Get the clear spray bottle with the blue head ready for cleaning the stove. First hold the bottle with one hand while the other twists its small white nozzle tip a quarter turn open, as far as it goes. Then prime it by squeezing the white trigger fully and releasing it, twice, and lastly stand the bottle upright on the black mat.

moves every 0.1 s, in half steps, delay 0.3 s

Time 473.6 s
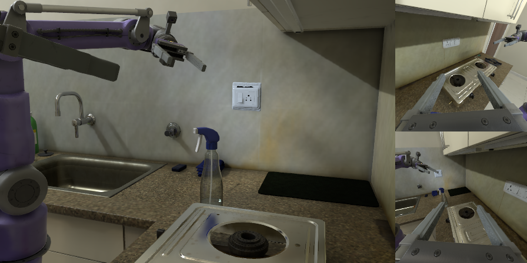C510 R471499344560525576576514436080e360481370 L494496456539532414413481454080e398481434

hold
L500514506
L499534516503498500500
L499556530508494500500
L498576542513490501500
L494586550513488501500
L492588551514488500500
L494588550516490501500
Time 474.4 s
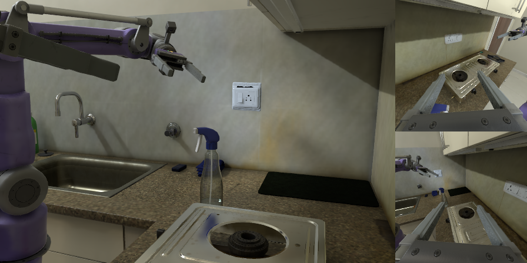C510 R471499344560525576576514436080e360481370 L494508462542536417415484449080e399481435

L495586548514490503500
L498588548513490501500
L498590545513490501500
L499590544516490501500
L502592541516490501500
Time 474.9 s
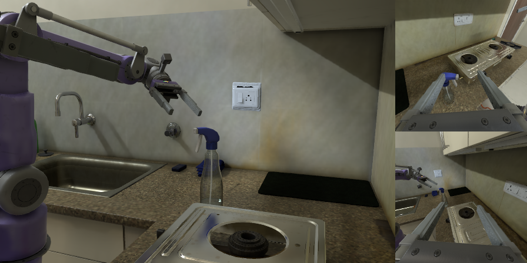C510 R471499344560525576576514436080e360481370 L492532476550546427421490440080e402482439

L508594535513488501500
L513594527513488501500
L519586515513492501500
L524576501
L524558490504498501500
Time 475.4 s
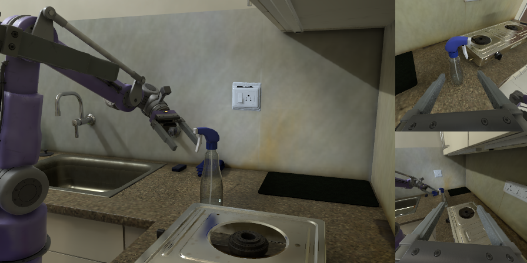C510 R471499344560525576576514436080e360481370 L494558486557554438428497431080e408482446

L522538485
L515520487
L507508493
hold
hold
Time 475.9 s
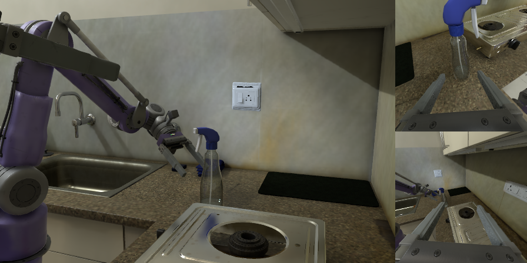C510 R471499344560525576576514436080e360481370 L499572484558557442429500430080e413484451

L501502499
L512514487
L528526474500498500500
L538536464
L542542460
L538538464
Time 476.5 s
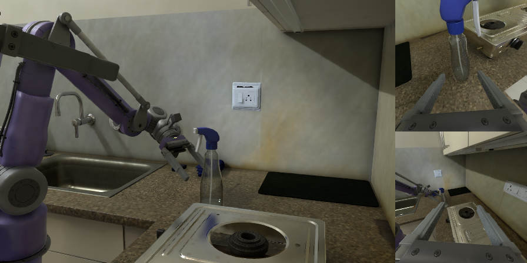C510 R471499344560525576576514436080e360481370 L503575481558557442429500429080e414484452

L531528471
L519520480
L512514487
L506506494
hold
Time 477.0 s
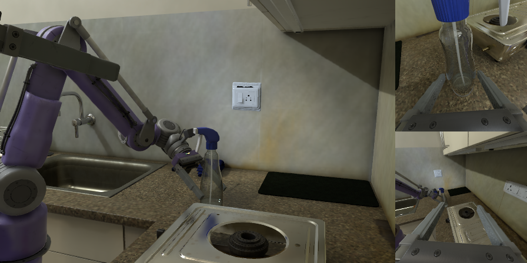C510 R471499344560525576576514436080e360481370 L512584472558557442430500429080e420487454

hold
L500500500500500500477
hold
hold
hold
hold
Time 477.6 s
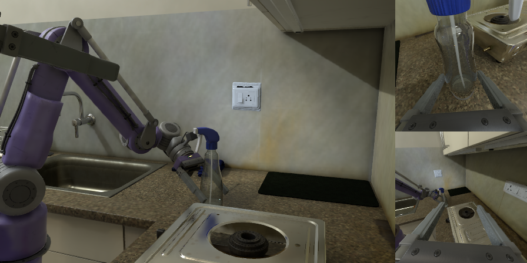C510 R471499344560525576576514436080e360481370 L512585471558557442430500429072e421487455

hold
L500500500500500500496
hold
hold
R503502508496498493497 L500484500
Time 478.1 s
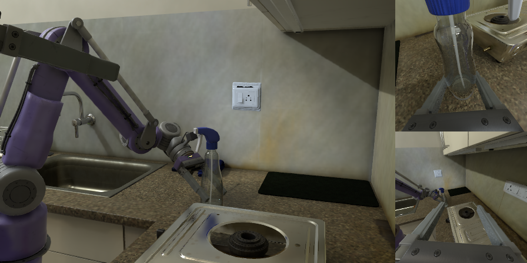C510 R471499344560525576576514436080e360481370 L512585471558557442430500429060e421487455

R505502518491498486500 L501468499
R506504531488496478500 L504454499
R506506542484494471497 L506446500
R508508549482496469500 L510446501501498499500
R509510554482496469497 L514450500501496499500
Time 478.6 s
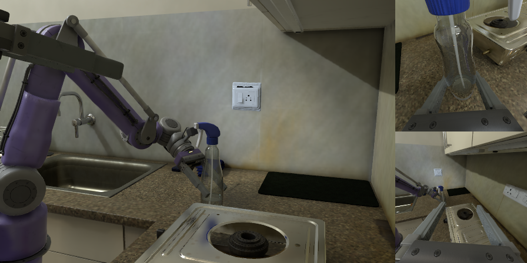C510 R472500348561523576578502437077e357481371 L513579471558557442430500429060e417485452

R511508558482494469500 L517456497499492499500
R511510561482494472497 L517460497499488499500
R511512563482496472500 L518464495500486500500
R510510565482496469497 L518470495500486500500
R511510566482494469500 L517474494499486499500
